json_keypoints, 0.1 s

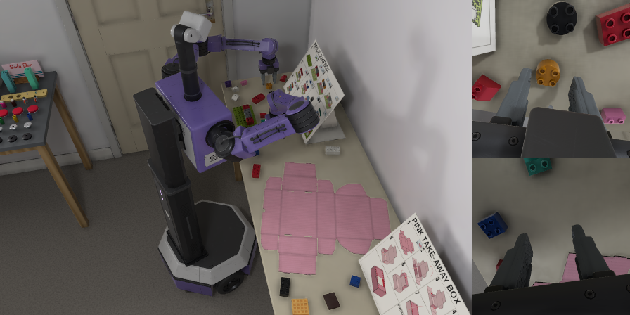R 364 -111 92, 0 0 -100, 94 -35 0, 48. L 580 279 46, 0 0 -100, -94 34 0, 47. Base. Camera -421 -1233 1479, 31 60 -74, 86 -51 -5
{"right": {"points": [364.1, -111.8, 211.8, 332.3, -99.3, 91.8, 396.5, -123.2, 91.8]}, "left": {"points": [580.6, 279.1, 165.8, 548.6, 290.4, 45.8, 612.0, 267.6, 45.7]}, "base": [0.0, 0.0, 0.000]}

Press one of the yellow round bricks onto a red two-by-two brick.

{"right": {"points": [364.2, -111.8, 211.7, 332.3, -99.4, 91.7, 396.5, -123.2, 91.7]}, "left": {"points": [580.4, 278.9, 165.4, 548.8, 290.4, 45.3, 612.3, 267.6, 45.4]}, "base": [-0.2, 0.0, 0.000]}
